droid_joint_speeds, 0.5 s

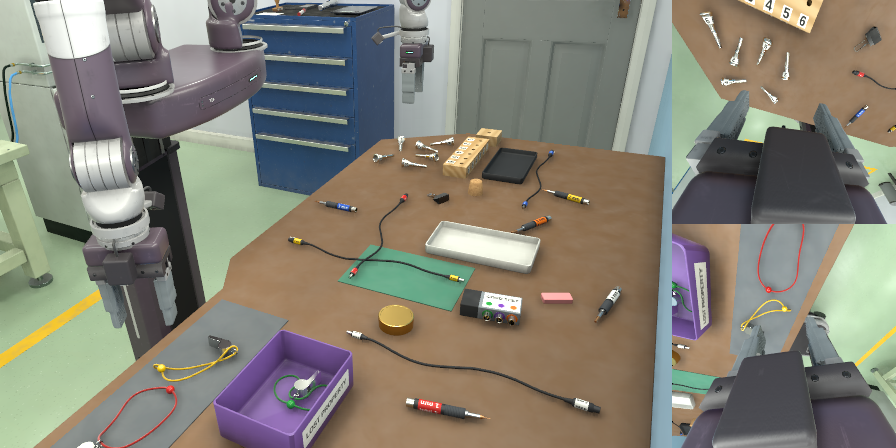R joints 59 47 13 112 0 8 10, 237 -486 116, 0 0 -100, -94 -35 0, 60. L joints 27 36 19 94 0 31 -27, 427 378 199, 0 0 -100, 0 -100 0, 94. Torso joints 802. Base. Camera 706 -974 577, -31 82 -48, 94 32 -5

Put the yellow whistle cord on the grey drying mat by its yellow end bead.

[0.00, -0.15, -0.04, 0.08, 0.00, 0.11, 0.00, 0.37, 0.00, 0.00, 0.00, 0.00, 0.00, 0.00, 0.00, 0.00, 0.000, 0.000, 0.000, 0.000]
